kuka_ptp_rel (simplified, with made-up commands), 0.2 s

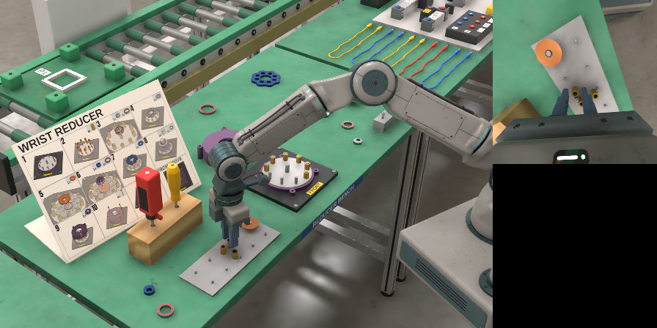R joints -41 58 36 71 -35 62 -10, 375 555 33, 0 0 -100, -100 0 0, 24. Torso joints 533. Base. Camera -708 1140 1152, 70 -41 -59, -51 -86 0

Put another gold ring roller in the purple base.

PTP_REL {A1 -0.03, A2 0.14, A3 -0.09, A4 0.06, A5 -0.05, A6 -0.21, A7 0.04}
